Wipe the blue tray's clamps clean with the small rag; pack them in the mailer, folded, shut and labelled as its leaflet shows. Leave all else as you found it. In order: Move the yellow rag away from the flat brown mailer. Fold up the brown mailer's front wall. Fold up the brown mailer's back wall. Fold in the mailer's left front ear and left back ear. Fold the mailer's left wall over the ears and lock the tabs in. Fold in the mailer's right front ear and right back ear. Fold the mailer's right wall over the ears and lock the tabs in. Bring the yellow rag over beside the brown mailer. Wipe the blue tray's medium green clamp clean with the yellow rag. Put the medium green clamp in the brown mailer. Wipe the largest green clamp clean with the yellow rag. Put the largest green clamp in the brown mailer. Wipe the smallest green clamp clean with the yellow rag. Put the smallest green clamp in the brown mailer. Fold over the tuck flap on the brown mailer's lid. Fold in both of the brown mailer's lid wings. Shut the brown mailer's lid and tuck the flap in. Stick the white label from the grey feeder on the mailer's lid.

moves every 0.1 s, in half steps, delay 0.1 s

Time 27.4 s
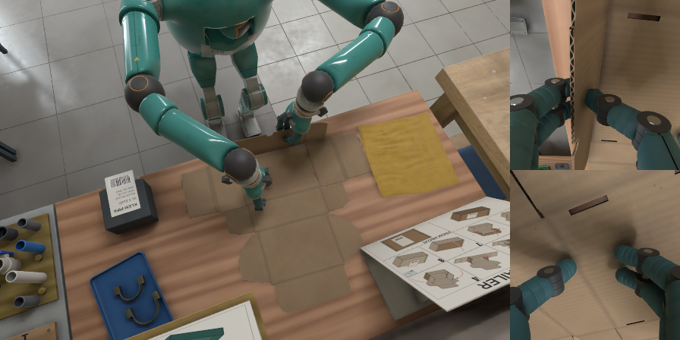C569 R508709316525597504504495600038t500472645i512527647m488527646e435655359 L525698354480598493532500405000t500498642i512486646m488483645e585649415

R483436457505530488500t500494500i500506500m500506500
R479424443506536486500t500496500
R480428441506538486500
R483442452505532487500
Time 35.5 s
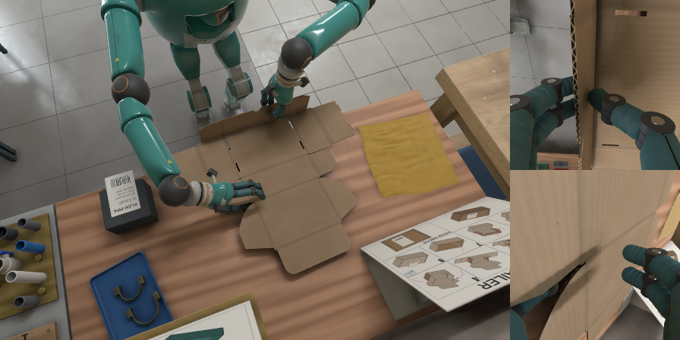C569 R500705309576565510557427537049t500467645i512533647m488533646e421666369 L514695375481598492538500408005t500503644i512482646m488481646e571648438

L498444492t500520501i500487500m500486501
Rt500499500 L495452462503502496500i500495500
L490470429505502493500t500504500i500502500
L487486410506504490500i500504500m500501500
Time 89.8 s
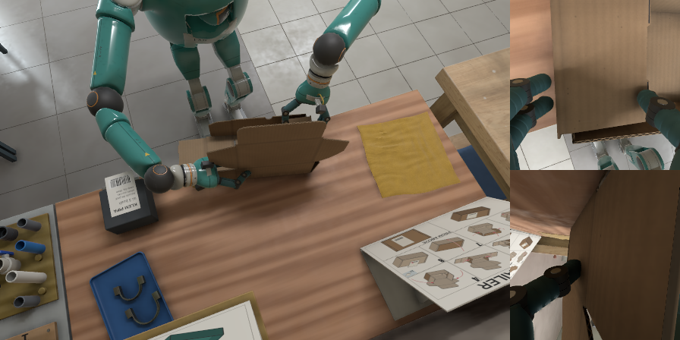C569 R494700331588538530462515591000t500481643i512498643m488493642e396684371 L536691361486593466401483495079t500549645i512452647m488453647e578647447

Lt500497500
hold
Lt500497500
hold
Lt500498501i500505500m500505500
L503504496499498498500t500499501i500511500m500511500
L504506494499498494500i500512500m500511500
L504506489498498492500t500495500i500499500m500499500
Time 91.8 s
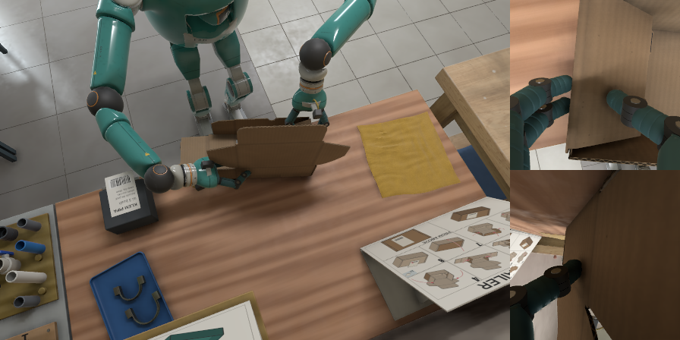C569 R494700331588538530463515591000t500481643i512499643m488493642e396684371 L538692356504591460401499488031t500520643i512472646m488471646e574645443

L498516479488508499500t500507502i500501500m500501500
L502522477487508500500t500507502i500499500m500499500
L504524476484508499500t500506501i500499500
L504524476484508499500t500504501i500499500
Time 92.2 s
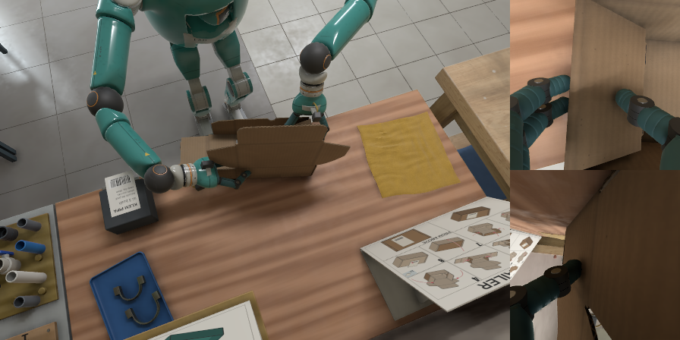C569 R494700331588538530463515591000t500481643i512499643m488493642e396684371 L539695352503588452400499493041t500529645i512471647m488470647e575647443

L506524477486506498500
L508524476486506498500t500501500
L510524475484506499500e505510506
L511522477484506499500e505510506
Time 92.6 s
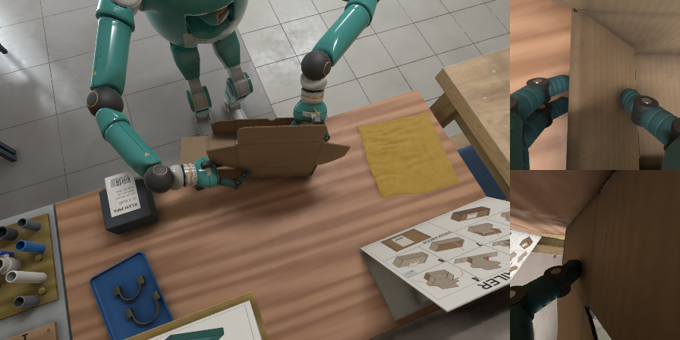C569 R494700331588538530462515591000t500481643i512499643m488493642e396684371 L540699347501581442400500498046t500533646i512470647m488470647e577651445

L509520482488506497500t500498500e504514505
L506516490e504514503
L502506495498500501500t500497500
hold
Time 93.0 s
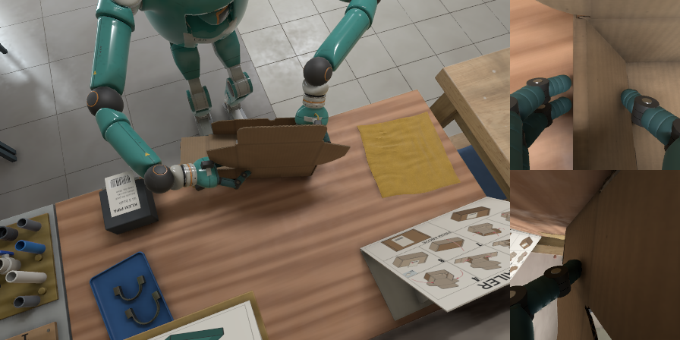C569 R494700331588538530463515591000t500481643i512499643m488493642e396684371 L541702344499577436400500501045t500532646i512470647m488470647e578654446

hold
L503502496t500497500
Lt500499500i500505500m500505500
L505504497497498499500
L507506496496496500500i500505500m500505500
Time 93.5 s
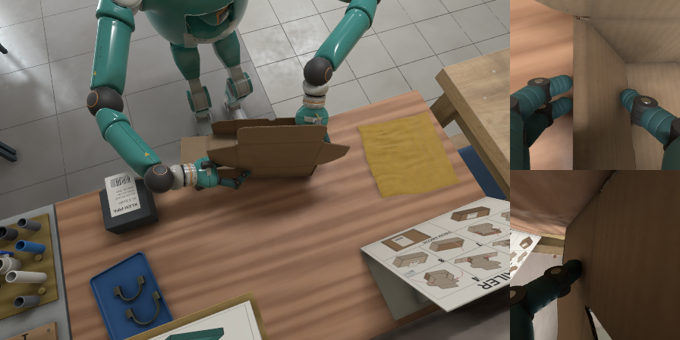C569 R494700331588538530462515591000t500481643i512499643m488493642e396684371 L541701344499577436400500501043t500532646i512473647m488472647e578654446

L507506496496496500500t500499500i500505500m500505500
L507506496495496498500i500505500m500505500
L507506496495496498500i500505500m500505500
L509506496496496500500i500505500m500505500
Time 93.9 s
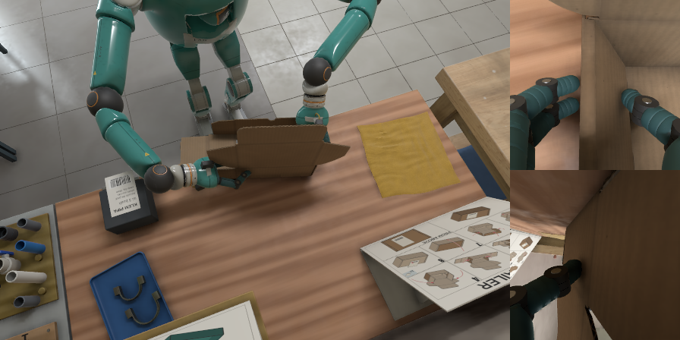C569 R494700331588538530462515591000t500481643i512499643m488493642e396684371 L542702344502574433400501498038t500533646i512479647m488478647e579655447

L508506494496494500500i500505500m500505500
L506506495496496500500i500505500m500505500
Li500505500m500505500
L504504498i500505500m500505500
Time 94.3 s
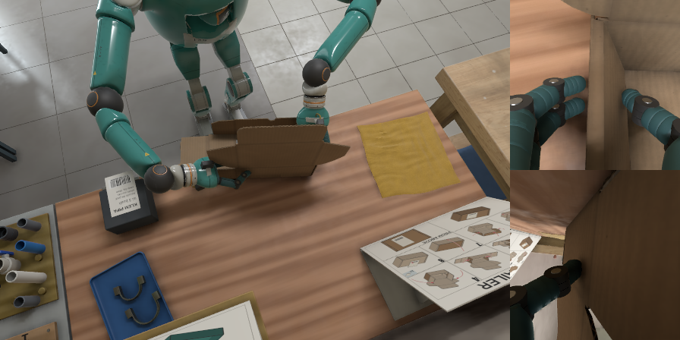C569 R494700331588538530462515591000t500481643i512499643m488493642e396684371 L544703343504572430400500495032t500533646i512484647m488484647e579656447

L504502498500498500500i500505500m500505500
Li500505500m500505500
L501502497i500505500m500506500
Li500501500m500506500
Lt500491498i500505498m500505498
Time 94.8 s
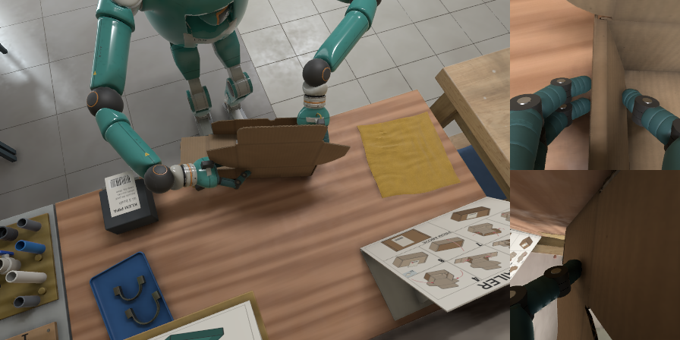C569 R494700331588538530462515591000t500481643i512499643m488493642e396684371 L544703343504572430400500494027t500534646i512490647m488490647e579656448

Lt500479494i500513493m500513493
Lt500469488i500521489m500520488
Li500521489m500521488
Lt500473489i500523488m500522488
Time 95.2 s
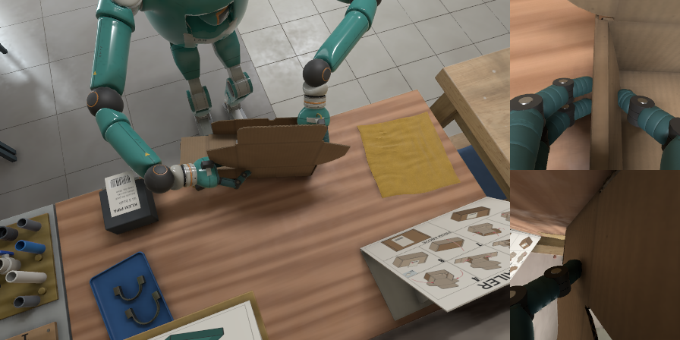C569 R494700331588538530462515591000t500481643i512499643m488493642e396684371 L544703343505572430400501494018t500527645i512492646m488492646e579656448

Lt500475491i500522489
Lt500479492i500521489m500521489
Lt500483493i500521490m500521490
hold
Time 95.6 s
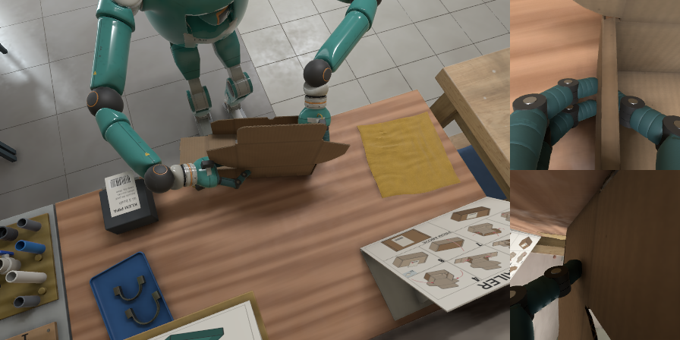C569 R494700331587538530462515591000t500481643i512499643m488493642e396684371 L545703343505572431400501493004t500518643i512497644m488498645e579656448

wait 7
L488502495t500483493i500518490m500518489
L493514495t500487495i500516491m500516491
L496526495t500489496i500515492m500515492
L496530495t500490497i500513494m500513493
